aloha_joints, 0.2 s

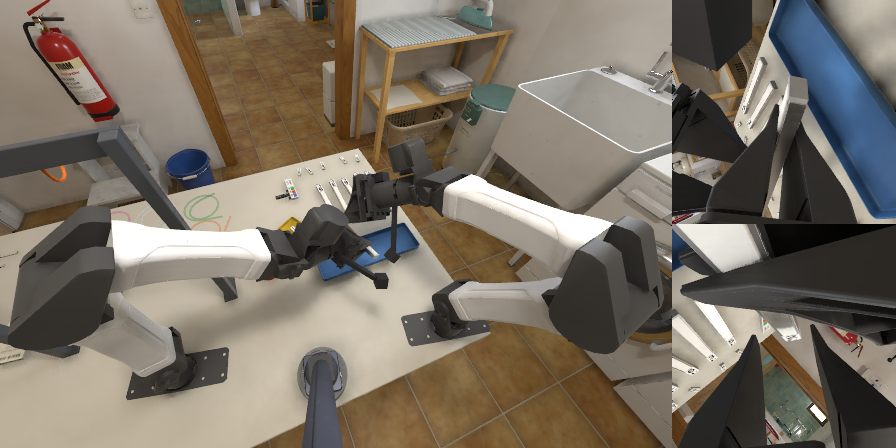R joints 20 -26 136 23 61 20, 296 -112 140, 44 68 -59, -38 74 56, 39. L joints 69 5 124 -3 106 95, 233 -143 119, 53 -63 -56, -28 49 -83, 9. Camera -86 -13 638, 60 -10 -79, -17 -99 0
[1.208, 0.081, 2.169, -0.060, 1.849, 1.666, 0.12, 0.348, -0.456, 2.369, 0.399, 1.064, 0.350, 0.52]

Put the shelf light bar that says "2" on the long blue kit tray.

[1.208, 0.081, 2.169, -0.060, 1.849, 1.666, 0.00, 0.376, -0.458, 2.399, 0.362, 1.091, 0.375, 0.52]
